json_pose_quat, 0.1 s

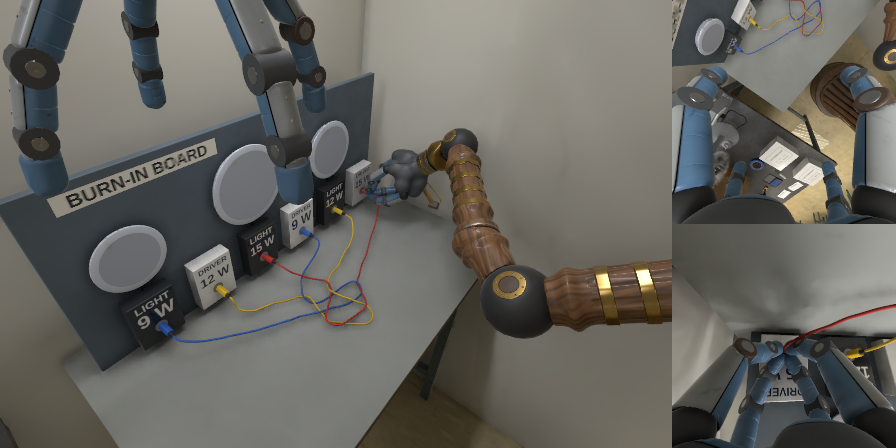R 919 -299 61, 71 19 -68, 28 81 52, 5, tips 0 -15 179, 15 -1 179, 2 10 175, -9 -2 175. L 617 279 501, 0 0 -100, 0 -100 0, 195, tips 0 110 179, 110 0 179, 0 -110 179, -110 0 179. Camera 347 398 616, 57 -55 -60, -68 -73 2
{"right": {"position": [0.919, -0.299, 0.061], "rotation": [0.345, 0.237, 0.885, 0.201], "gripper": 0.005, "thumb": [0.000, -0.015, 0.179], "index": [0.015, -0.001, 0.179], "middle": [0.002, 0.010, 0.175], "ring": [-0.009, -0.002, 0.175]}, "left": {"position": [0.617, 0.279, 0.501], "rotation": [0.001, 1.000, 0.001, -0.001], "gripper": 0.195, "thumb": [0.000, 0.110, 0.179], "index": [0.110, 0.000, 0.179], "middle": [0.000, -0.110, 0.179], "ring": [-0.110, 0.000, 0.179]}}

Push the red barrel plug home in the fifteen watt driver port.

{"right": {"position": [0.930, -0.295, 0.058], "rotation": [0.350, 0.235, 0.884, 0.203], "gripper": 0.000, "thumb": [0.000, -0.004, 0.173], "index": [-0.001, 0.000, 0.171], "middle": [0.000, 0.003, 0.172], "ring": [-0.002, 0.000, 0.172]}, "left": {"position": [0.619, 0.280, 0.501]}}
